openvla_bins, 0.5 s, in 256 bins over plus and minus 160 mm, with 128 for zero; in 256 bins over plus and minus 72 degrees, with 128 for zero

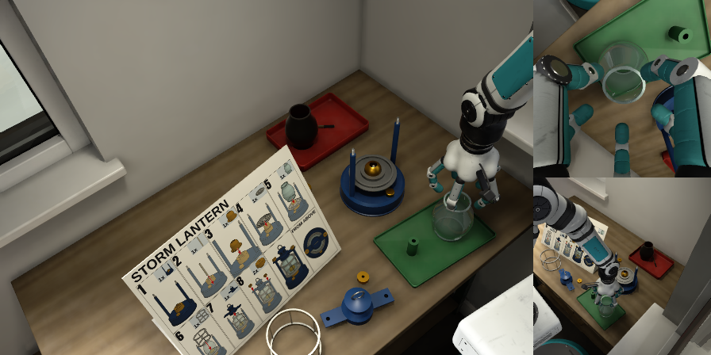R 411 27 1077, 12 61 78, -60 -58 54, 72, tips 0 -44 147, 42 -13 147, 26 35 147, -26 35 147, -42 -13 147. Base. Camera 1065, -12 -61 -78

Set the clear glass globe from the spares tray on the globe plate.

130 148 153 128 128 128 116 128 128 128 128 128 128 128 128 128 128 128 128 128 128 128 128 128 128
